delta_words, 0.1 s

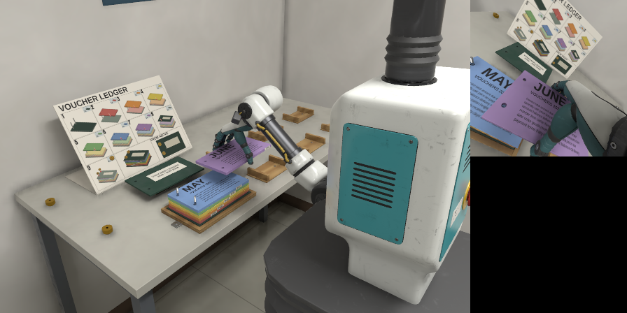R -20 538 1067, -4 100 -1, -76 -3 65, 96, tips 15 -22 118, 22 115 120, 5 114 122, -12 114 118, -28 104 103. Base. Camera 651, -1 45 89, 100 2 0

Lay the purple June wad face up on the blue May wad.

R left 2 up 1 near 2 tipaway 0t498512503i499485505m501492502r500495502l500500499 B494544500
